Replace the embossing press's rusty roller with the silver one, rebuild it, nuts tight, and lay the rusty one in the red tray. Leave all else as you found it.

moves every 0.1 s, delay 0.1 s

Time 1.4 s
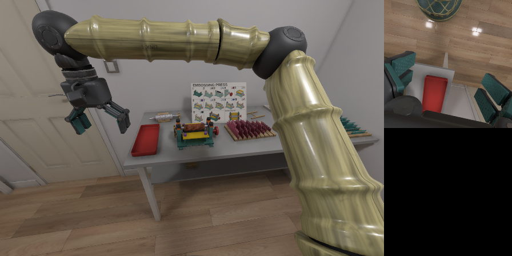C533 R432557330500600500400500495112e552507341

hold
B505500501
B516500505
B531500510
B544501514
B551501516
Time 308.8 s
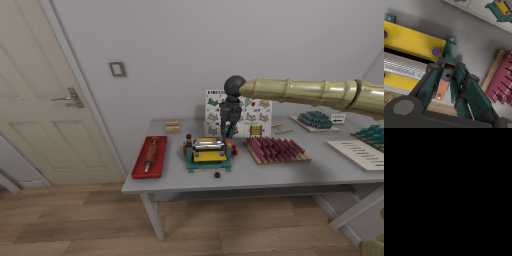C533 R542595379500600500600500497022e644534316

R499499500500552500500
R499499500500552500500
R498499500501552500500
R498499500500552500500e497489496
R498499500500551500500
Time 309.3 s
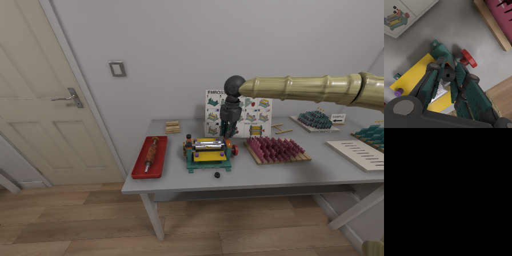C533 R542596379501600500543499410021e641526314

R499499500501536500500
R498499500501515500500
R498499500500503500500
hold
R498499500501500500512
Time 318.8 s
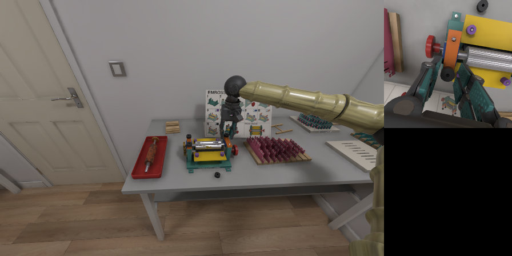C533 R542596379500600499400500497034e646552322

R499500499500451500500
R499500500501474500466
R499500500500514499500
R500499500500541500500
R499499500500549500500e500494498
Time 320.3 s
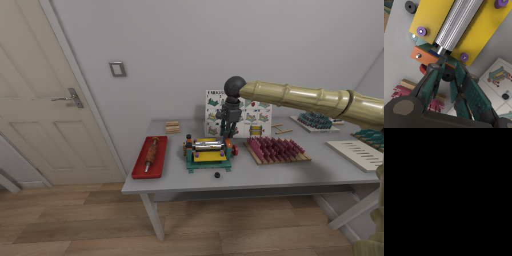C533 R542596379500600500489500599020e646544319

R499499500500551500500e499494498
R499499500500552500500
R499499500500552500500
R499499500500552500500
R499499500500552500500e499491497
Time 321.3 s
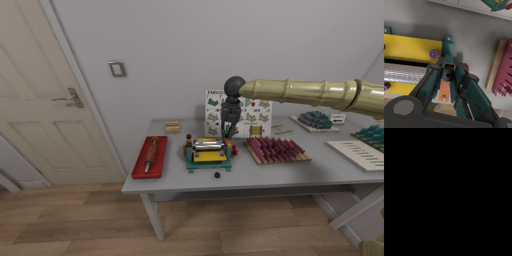C533 R542596379500600500598500480020e644534316

R499499500500553500500
R499499500500552500500e498489496
R499499500500551500500
R499499500500552500500
R499499500500538500500e497491497
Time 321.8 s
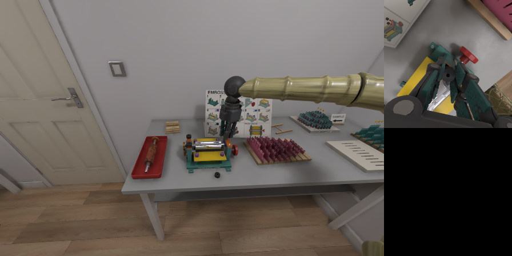C533 R542596379500600500536499407020e642527314

R499499500500516500500
R499499500500504500500
hold
R499499500500500500514
R499499500501499500500
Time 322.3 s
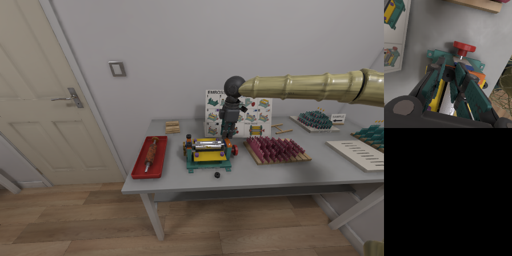C533 R542596379500600500502499400020e641525313

R499498500501498500500
R500499499500484500500
R500501500500464500500
R500501500500452500500e504514505
R500499500500449500500
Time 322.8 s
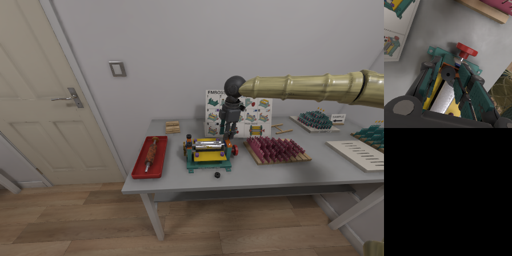C533 R542596379500600500529500404034e642527314

R499500500500448500500
R499500499500449499500e503513505
R499500499500448499500
R500500500500448500500
R500500500500448500500e504513503
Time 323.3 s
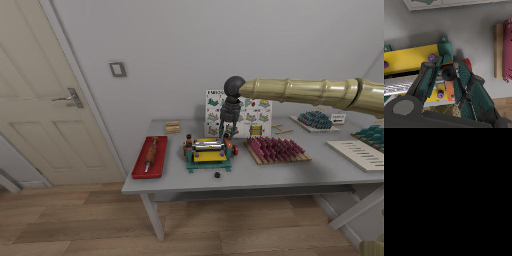C533 R541596379501600500596499472034e644534316

R500500500500449500500
R500500500500448500500
R499499500500449500500
R499499500500448500500e501511504
R499500500500448500500
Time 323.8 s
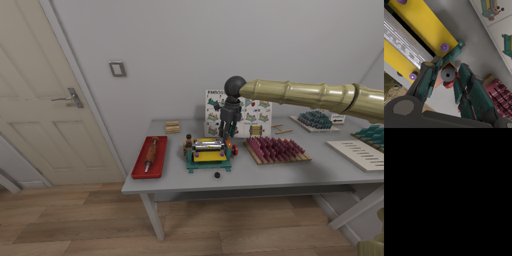C533 R542596379500600500569500572034e645541318

R500501500500448500500
R500500499500448500500e500510504
R499500499500448499500
R499500500500448500500
R500500500500449500500e501510503
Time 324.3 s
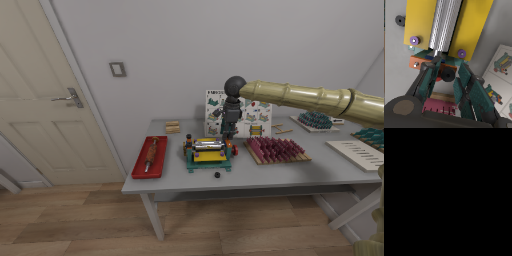C533 R541596379500600500487500599034e646545319

R500499500500448500500
R500500500500449500500
R499500500500449500500e500509503
R500500500500448500500
R500500500500448500500
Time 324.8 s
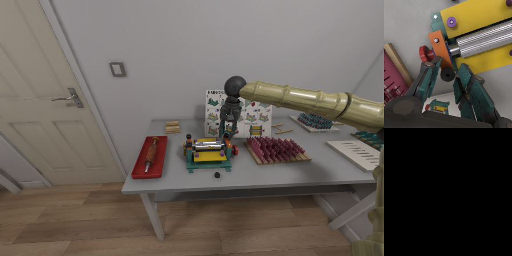C533 R542596379500600500410500544034e646550321

R500499499500450499500e500508503
R499499499501450499500
R499501500500451500500
R499500500500460500466
R499500500500497500500e500502501
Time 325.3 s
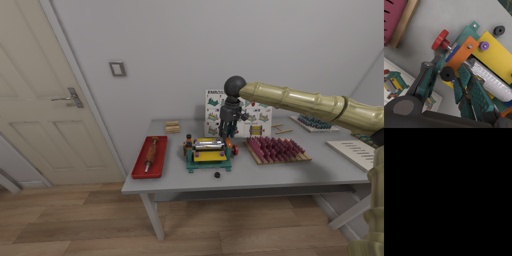C533 R542596379500600500417500444034e646554322

R500500500500533500500e500497499
R499500500500548500500
R499500500500550500500
R499500500500549500500e501495498
R499500499500550500500
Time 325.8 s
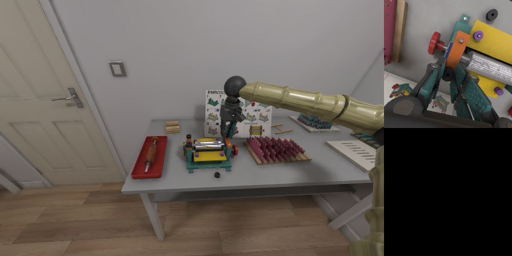C533 R542596379500600500400500496021e646551322

R499500499500550500500
R499500499500550500500
R499500500500549500500e500494498
R499500500500550500500
R499500500500550500500
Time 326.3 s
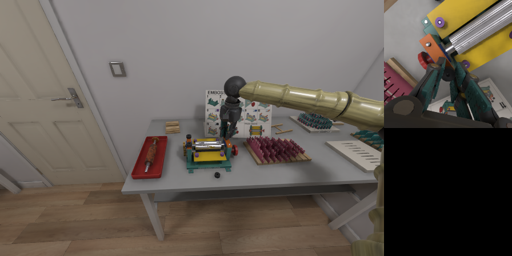C533 R542596379500600500438501579021e646548320

R499500500500549500500e500493497
R499500500500550500500
R499500500500551500500
R499500500500552500500e500492497
R499500500500551500500
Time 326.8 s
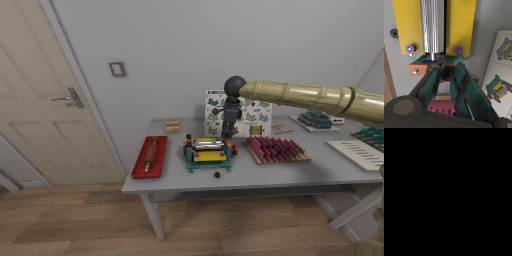C533 R542596379500600500530500595021e645542319

R499500500500552500500
R499500500500552500500e499491497
R499500500500553500500
R499500500501552500500
R499500500501553500500e497490497
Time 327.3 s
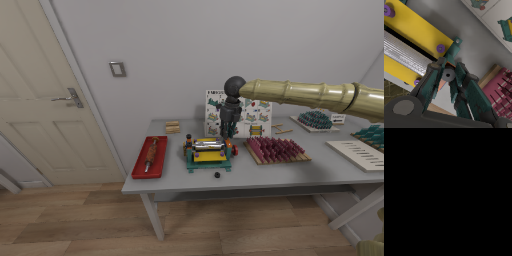C533 R542596379500600500596500528021e645537317

R499500500500553500500
R499500500500554501500
R499500500500555500500e498489496
R499500500500555500500
R499500500500555500500
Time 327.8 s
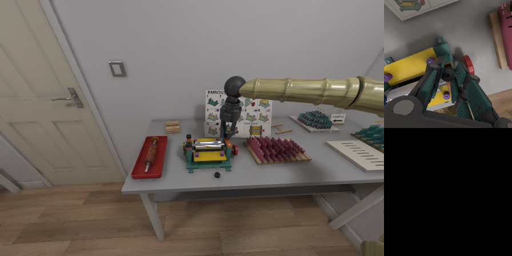C533 R542596379501600500570500429023e643530315

R498499500500555500500e496487496
R499499500500548500500
R499499500500528500500
R499499500500510500500
hold
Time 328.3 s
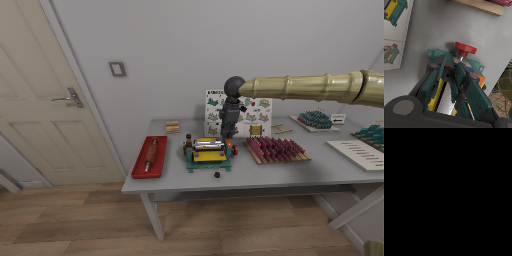C533 R542596379500600500506500400022e641525313

hold
R499498500500501500512
hold
hold
hold
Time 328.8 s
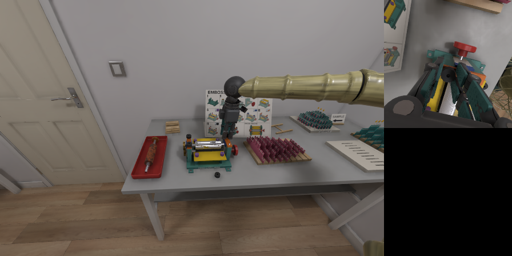C533 R542596379500600500503500400034e641525313

hold
hold
hold
R499486499500496500500
R499471499500489500504
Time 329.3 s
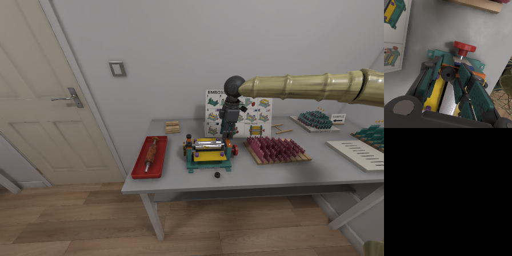C533 R542596379500600500503500400034e641525313

R499458499500474500500e500494496
R499450499500460500500e500496497
R499446498500453500500e499495498
R499444496500451500500e497494499
R497445494500450500500e495493500
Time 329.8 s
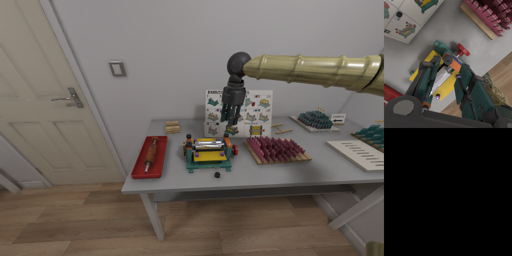C533 R541570379500600500563500422038e641521311

R496446492500450499500e493493502
R494447487500450499500e493492502
R491451479500450500500e494492501
R487466466500450500500e497497500
R483483456500450499500e500499498
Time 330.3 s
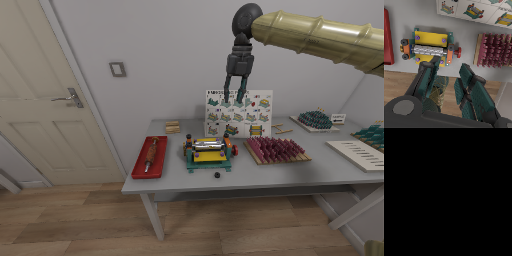C533 R539544372500600500600500497038e638518311

R481497451500451499500e502493492
R481507452499451500500e504497494
R485526461499450500500e506514505
R490545474499450500500e508528513
R493554485498450500500e509534516
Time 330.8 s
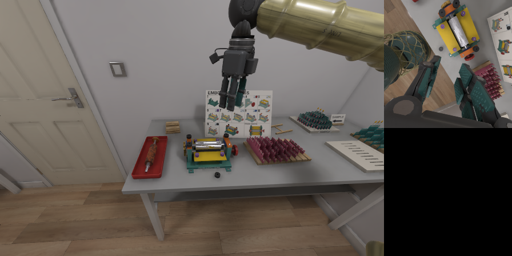C533 R530544349500600501561499580038e640519311

R495555489499451500500e508537517
R496556492500451500500e507538516
R498556495499450500500e506538514
R498556496499450500500e506538513
R498555497500451500500e506537511
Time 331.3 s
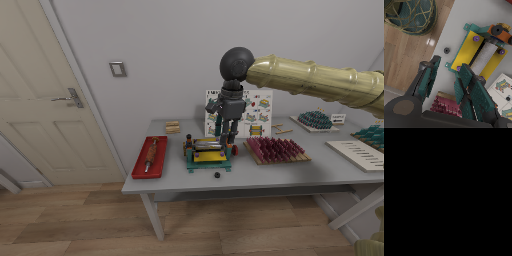C533 R528577342500600500461500592038e644542320

R498555497500451500500e505538510
R499555498500451500500e503538509
R500553499500452500500e503536507
R500550499500455500500
R499540499500466500500
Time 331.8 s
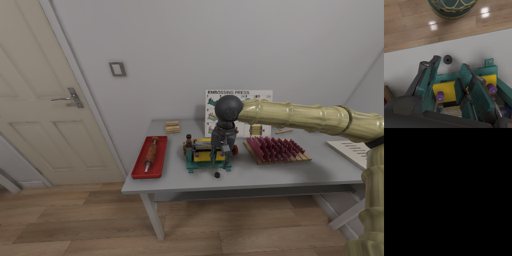C533 R527605341500600500405500532038e646559324

R499529499500477500500
R500515499500488500500
R500504500
hold
hold
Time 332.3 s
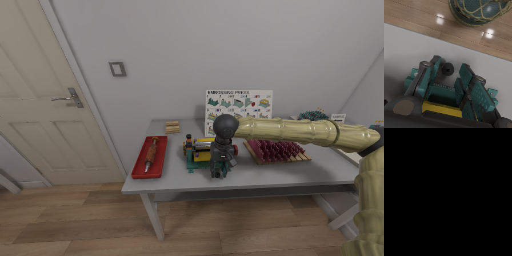C533 R527618341500600500400500494038e646567325

R500503500
R500507500
R500510500
R500511500
R500508500
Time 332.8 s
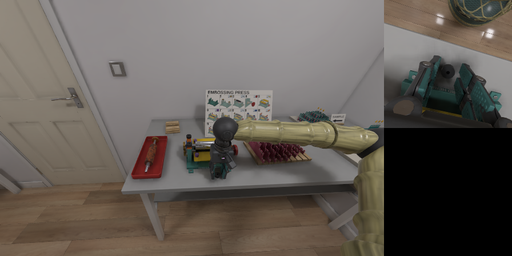C533 R528623341500600499400500495038e647568325

R499504500
R499502500
Re499504501
hold
R500500500500500500462
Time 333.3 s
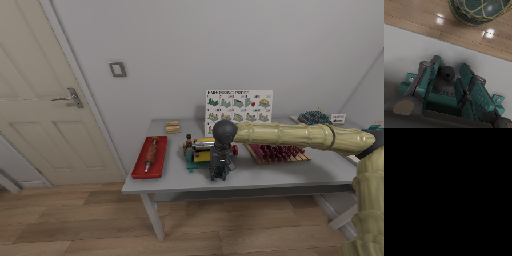C533 R527624341500600500400500495038e647570326

hold
hold
hold
hold
hold
R500487499500496500500
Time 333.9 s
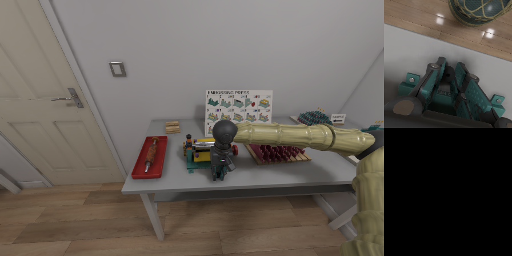C533 R527624341500600499400500495021e647570325

R500472500500491500500
R500459501500484500500e500483498
R501451503500477500500e499482498
R505447507500473500500e499482497
R508449512500472499500e499485498
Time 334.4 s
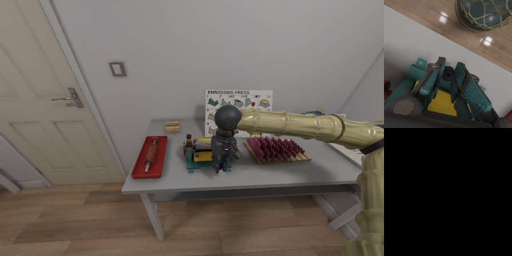C533 R528607342500600500404500471021e647563324

R514457523500472499500
R520469533500472499500
R525486539500473500500
R526500539500475500500
R519511529501481499500
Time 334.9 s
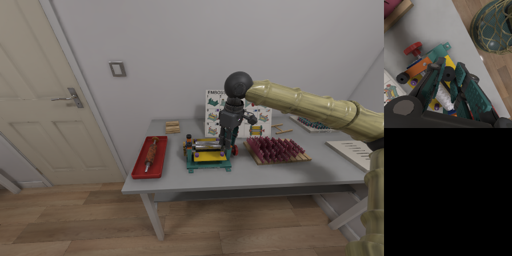C533 R537588356500600499432499427021e648560322

R510515517501488499500
R503511506501494500500
hold
hold
hold
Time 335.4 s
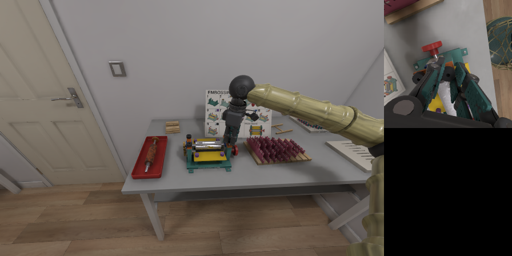C533 R542592364500600500449500414021e651564320

R500502501
R500505501
R500506500
R500506500
R500504500
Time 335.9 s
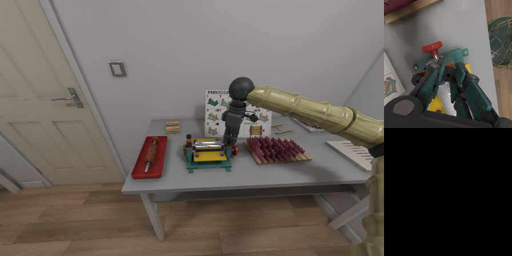C533 R542595364500600500449500414021e651565320

R500502500500503500500e499503501
R500502500500521500500e500501500
R500502500500540500500
R500502500500548500500
R500502500500551500500e500494498
